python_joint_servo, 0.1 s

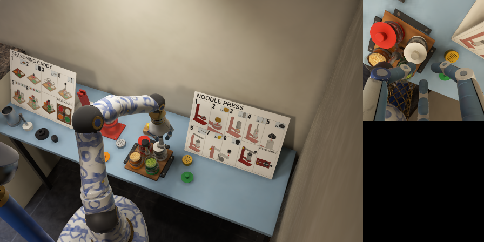R joints -17 29 -42 107 25 52 71, 482 -118 914, 1 0 -100, -30 -95 0, 31, tips 0 -23 147, 20 12 146, -20 12 146. Torso joints 497. Base. Camera -375 -389 2195, 60 12 -79, 14 -99 -5
arm.servo_j([-0.304, 0.514, -0.732, 1.875, 0.429, 0.907, 1.245])
arm.gripper.move(0.031)
arm.move_thumb(0.000, -0.023, 0.147)
arm.move_index(0.020, 0.012, 0.146)
arm.move_middle(-0.020, 0.012, 0.146)
torso.move(0.497)
base.move(0.000, 0.000, 0.000)

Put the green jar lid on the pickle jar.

arm.servo_j([-0.203, 0.515, -0.728, 1.910, 0.437, 0.877, 1.132])
arm.move_thumb(0.000, -0.023, 0.146)
